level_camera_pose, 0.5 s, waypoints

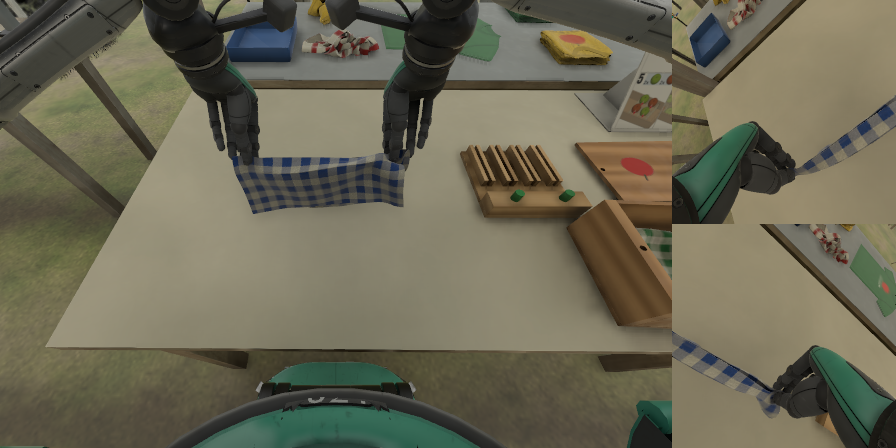R 92 282 328, 0 92 -39, 0 39 92, 0, tips 15 38 125, 22 51 126, 4 51 126, -13 47 122, -28 49 109. L -140 283 325, 0 92 -40, 0 -40 -92, 0, tips 15 -36 125, 23 -49 125, 5 -49 126, -12 -47 122, -28 -49 109. Base. Head 0 49. Camera 453, 0 83 55, 100 0 0
R523570332500592461500539592000t500500500i500500500m500500500r500500500l500500500 L465571331500592460500460408000t500500500i500500500m500500500r500500500l500500500 B500500500 E500500

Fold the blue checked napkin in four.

R523575335500592460500540592000t503520493i498488495m500495497r500501500 L465576334500591459500459409000t502477491i498508496m500505497
